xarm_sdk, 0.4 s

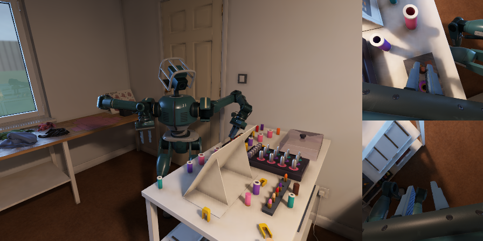R 376 -141 131, 19 8 -98, 41 -91 0, 33. L 193 387 99, 24 -44 -87, -88 -47 0, 13. Base. Camera 1459 228 603, -95 -13 -30, -13 99 -3
right.set_servo_cartesian([375.8, -140.7, 130.9, 179.8, -12.1, 24.4])
right.set_gripper_position(257)
left.set_servo_cartesian([193.0, 387.4, 98.8, -179.8, -30.1, -62.2])
left.set_gripper_position(104)
base.move(0.0, 0.0, 0.0)

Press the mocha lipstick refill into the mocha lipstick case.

left.set_servo_cartesian([196.2, 388.6, 90.3, -179.8, -30.1, -62.2])
left.set_gripper_position(51)
base.move(0.0, 0.1, 0.0)
